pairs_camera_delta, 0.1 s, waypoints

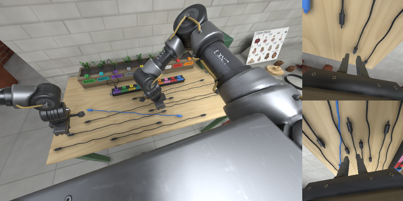R 71 32 657, 33 41 85, -28 -82 50, 22. L -473 167 570, -35 58 73, 30 81 -50, 22. Base. Camera 631, 0 -56 -83

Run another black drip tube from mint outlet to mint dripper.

R: position x=+9 y=+21 z=+12 rotation rx=-1.2 ry=+2.7 rz=-3.9 | L: position x=-5 y=+17 z=+11 rotation rx=-2.9 ry=-1.5 rz=+3.1 | base forward=+0 left=+0 turn_left=-0.1
